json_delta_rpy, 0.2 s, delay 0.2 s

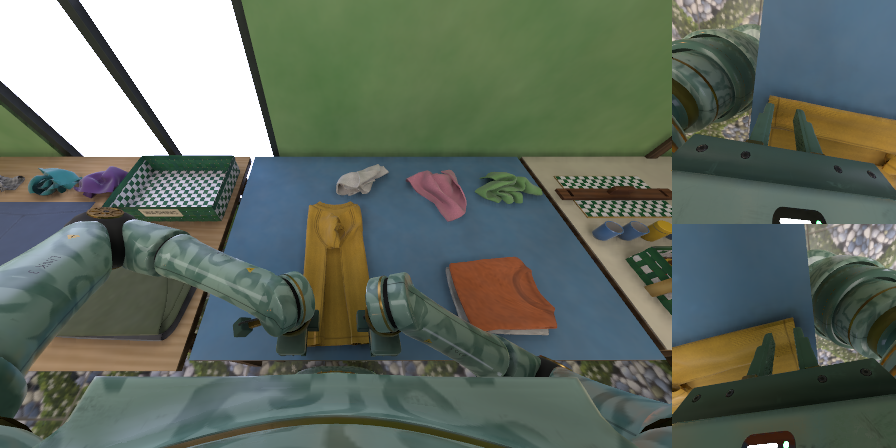R 232 -84 830, -1 0 -100, -100 -1 1, 27. L 233 78 829, -1 1 -100, 100 0 -1, 29. Base. Head 0 54. Camera 136 0 1370, 58 0 -81, 0 -100 0

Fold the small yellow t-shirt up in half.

{"right": {"position": {"x": -0.1, "y": 0.4, "z": -0.6}}}
